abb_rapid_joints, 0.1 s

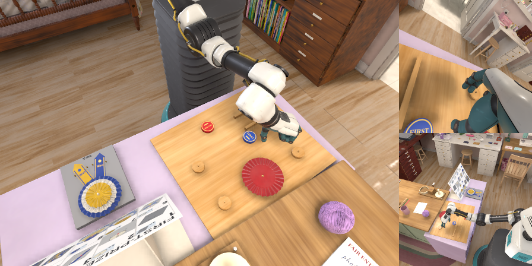R joints 56 -4 53 31 -88 -64, 646 -88 59, 4 1 -100, 34 94 2, 62, tips 15 8 124, 23 86 126, 6 85 125, -10 40 66, -21 39 60. Torso joints 336. Base. Camera 883 -484 693, -49 26 -84, 49 87 -2
MoveAbsJ [55.9,-4.3,52.6,31.3,-88.2,-63.8], vmax, fine, tool0;
g_MoveTo 62.4;
Set_thumb [15.2,8.1,124.4];
Set_index [23.2,85.7,125.7];
Set_middle [5.9,85.5,125.0];
Set_ring [-9.8,39.8,66.3];
Set_little [-21.4,39.2,59.5];
Set_torso [335.6];
Set_base [0.0,0.0,0.0];

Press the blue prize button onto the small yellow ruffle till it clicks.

g_MoveTo 62.5;
Set_thumb [15.4,8.5,124.4];
Set_index [23.2,85.8,125.7];
Set_middle [5.9,84.8,125.1];
Set_ring [-9.8,40.3,66.2];
Set_little [-20.8,39.1,59.8];
Set_base [0.1,0.1,0.0];
